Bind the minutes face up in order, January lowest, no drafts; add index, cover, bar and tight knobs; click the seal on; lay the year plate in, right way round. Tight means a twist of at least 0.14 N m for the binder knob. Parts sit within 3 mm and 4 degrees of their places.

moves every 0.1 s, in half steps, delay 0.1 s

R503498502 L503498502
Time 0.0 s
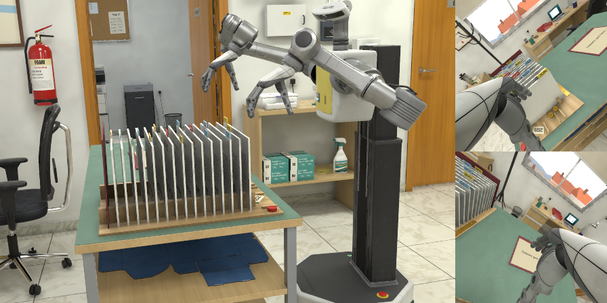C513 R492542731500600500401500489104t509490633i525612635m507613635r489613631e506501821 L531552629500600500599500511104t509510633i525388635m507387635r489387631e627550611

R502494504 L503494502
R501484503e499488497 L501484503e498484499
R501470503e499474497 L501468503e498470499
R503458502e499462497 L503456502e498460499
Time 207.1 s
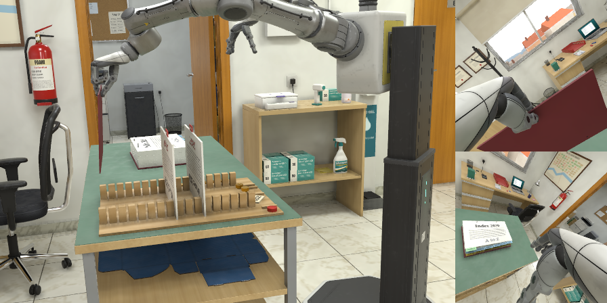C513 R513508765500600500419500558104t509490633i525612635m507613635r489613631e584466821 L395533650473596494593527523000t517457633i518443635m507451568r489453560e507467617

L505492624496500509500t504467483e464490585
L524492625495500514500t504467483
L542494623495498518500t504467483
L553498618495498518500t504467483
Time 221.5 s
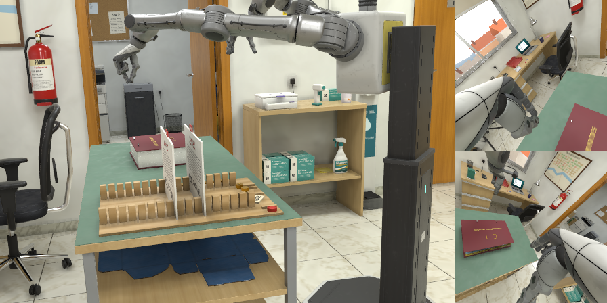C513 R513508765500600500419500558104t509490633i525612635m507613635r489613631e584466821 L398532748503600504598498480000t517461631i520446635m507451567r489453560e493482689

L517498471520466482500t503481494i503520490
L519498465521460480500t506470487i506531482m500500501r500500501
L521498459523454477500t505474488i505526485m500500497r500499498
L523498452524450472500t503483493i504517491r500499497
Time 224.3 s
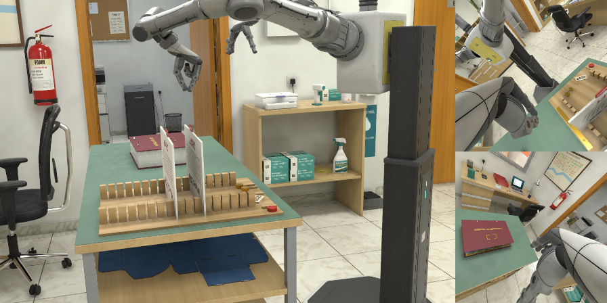C513 R513508765500600500419500558104t509490633i525612635m507613635r489613631e584466821 L468533654494600506401495484000t517462631i520445635m507451567r489453559e515468606

L521494490493490493500t505475490i504526486r500501503
Lt506470486i505531481m500500501r500500501
L506496499t504479491i502521488m500500497r500499497
Lt503488495i503513494
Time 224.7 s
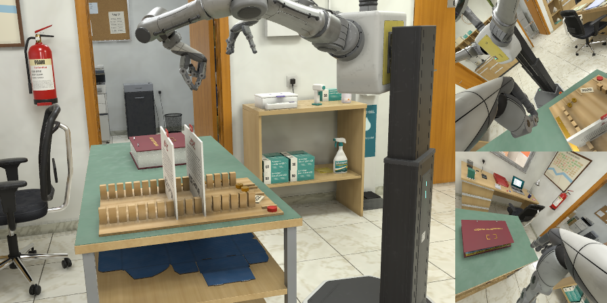C513 R513508765500600500419500558104t509490633i525612635m507613635r489613631e584466821 L472532651499600500403499476000t517458631i519449634m507452571r489455563e516468604

Lt501497499i502504499m500500497
Lt499505501i501495502m500499497r500499497
Lt500503500i501497501m500499498r500499498
Lt498508502i499488504m500499500r500499499
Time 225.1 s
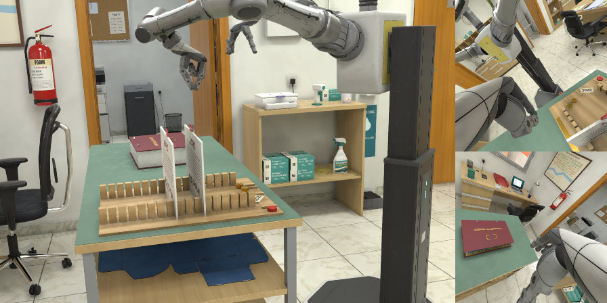C513 R513508765500600500419500558104t509490633i525612635m507613635r489613631e584466821 L472532651500600500403500476000t517460631i519447635m507452567r489453560e516468604

Lt497517504i497470504m500501504r500501502
Lt494534504i497454501m500501506r500502505
Lt493543499i498459498m500501511r500503509
Lt495533497i500470495m500501510r500501508
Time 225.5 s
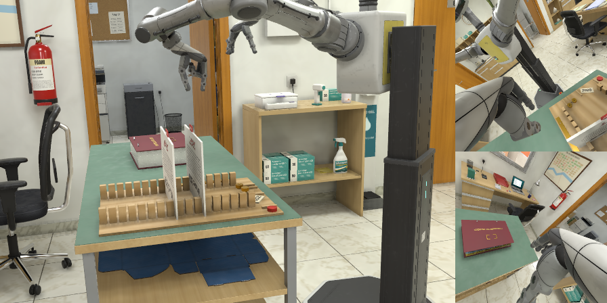C513 R513508765500600500419500558104t509490633i525612635m507613635r489613631e584466821 L472532651500600500403500476028t514479635i517417639m507452570r489454561e516468604

Li500485496m500500506r500501506
Lm500500503r500501504
Lt500501500
hold
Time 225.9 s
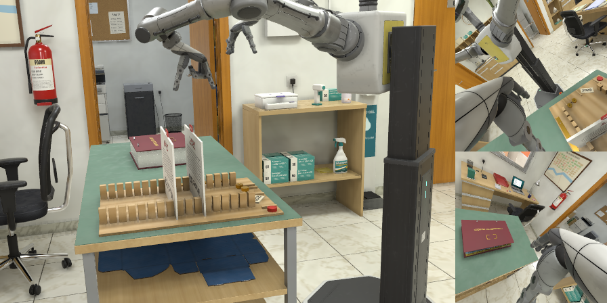C513 R513508765500600500419500558104t509490633i525612635m507613635r489613631e584466821 L472532651500600500403500476074t509511632i517390635m507453579r489456570e516468604

B503497503
Lt500499500i500498499 B509492507
B515487513
B521482518
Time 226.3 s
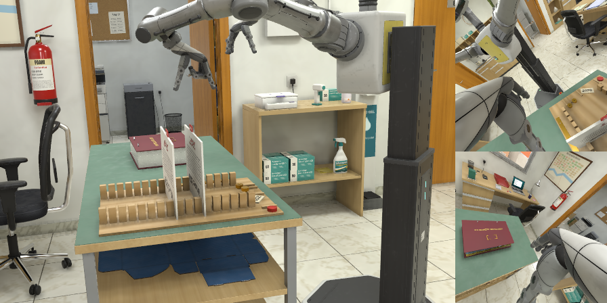C513 R512508765500600500418500557104t509490633i525612635m507613635r489613631e582466823 L473532651500600500403500475074t509512633i517390635m507453580r489457571e517468605

B527477522
B533473527
B537469532
B542465535
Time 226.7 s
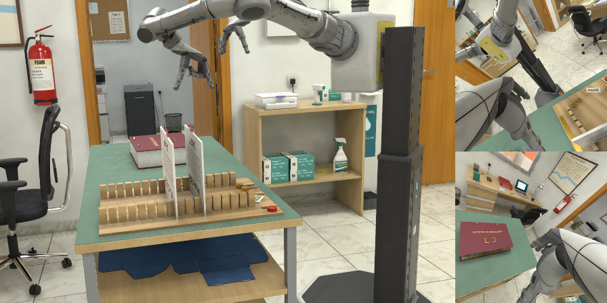C513 R504508772500600500415500552104t509490633i525612635m507613635r489613631e570467834 L472532655500600500405500469072t509511632i517392636m507453580r489457571e519468611

B546461538
B550459541
B552457543
B554456544
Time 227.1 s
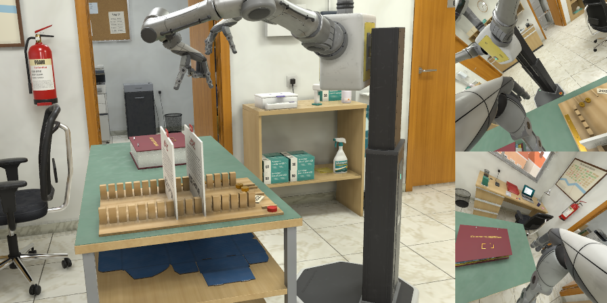C513 R490508780500600500409500542104t509490633i525612635m507613635r489613631e548466849 L471532661500600500409500458072t509511633i517392636m507453580r489457571e523468623

B555455546
B554455546
B554456545
B553457544
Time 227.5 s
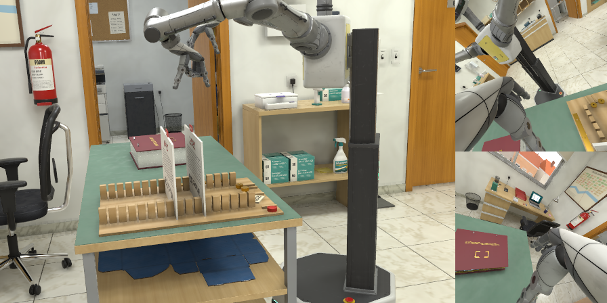C513 R471508789500600500404500529104t509490633i525612635m507613635r489613631e520466865 L469532668500600500416500446072t509510633i517392636m507453580r489457571e526468637

B551458542
B548460540
B545463537
B540467533
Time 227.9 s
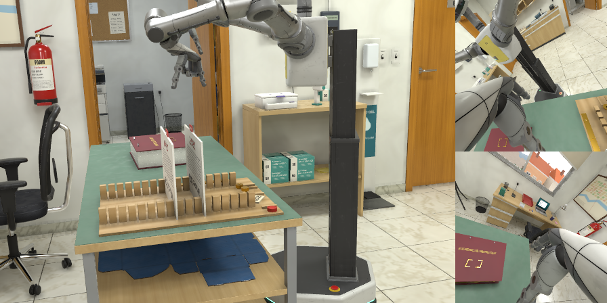C513 R453508794500600500401500516104t509490633i525612635m507613635r489613631e491466876 L466532674500600500423500436072t509510633i517392636m507453580r489457571e527468651

B535470529
B530474526
B524479521
B518484515
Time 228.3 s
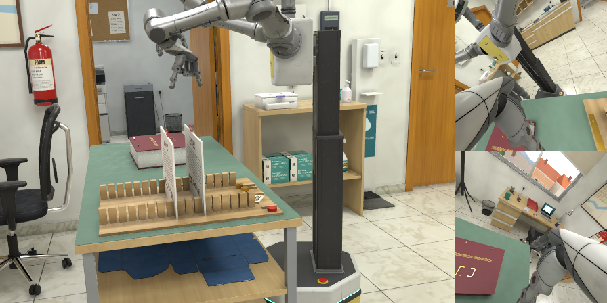C513 R439508797500600500400500507104t509490633i525612635m507613635r489613631e470466881 L464532678500600500430500429072t509511633i517392636m507453580r489457571e526468661

B512490510
B506495505
hold
hold
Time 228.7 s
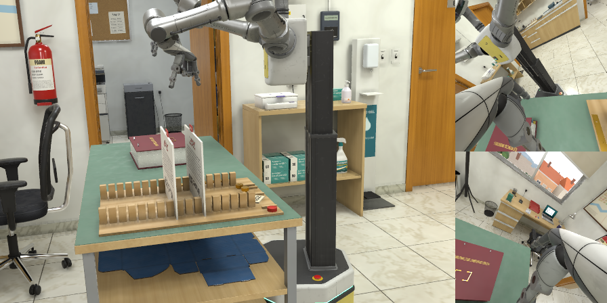C513 R434508797500600500400500504104t509490633i525612635m507613635r489613631e462466883 L463532680500600500432500427072t509511633i517392636m507453580r489457571e526468664

hold
hold
hold
hold
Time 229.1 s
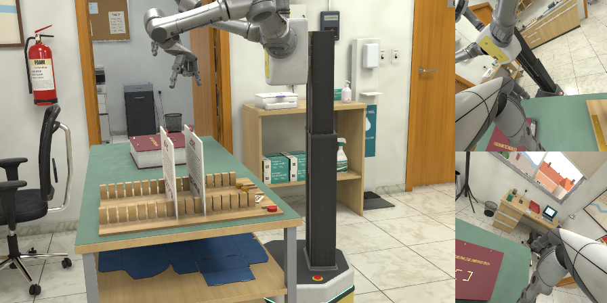C513 R435508797500600500400500504104t509490633i525612635m507613635r489613631e463466883 L463532679500600500432500427072t509511633i517392636m507453580r489457571e526468664

hold
hold
hold
L507522490500524500500t501497501i500498499
